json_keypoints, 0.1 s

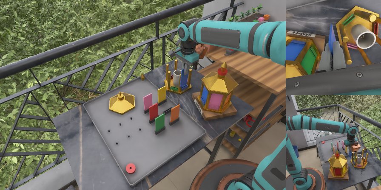R 609 22 893, 0 1 -100, 98 18 0, 3. Camera 5 480 1479, 67 -24 -71, -40 -91 -8
{"arm": {"points": [609.1, 21.3, 1012.7, 597.5, 20.0, 892.7, 620.2, 24.1, 892.6]}}

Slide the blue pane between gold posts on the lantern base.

{"arm": {"points": [625.5, -9.5, 990.4, 615.8, -11.4, 870.4, 635.4, -7.9, 870.4]}}
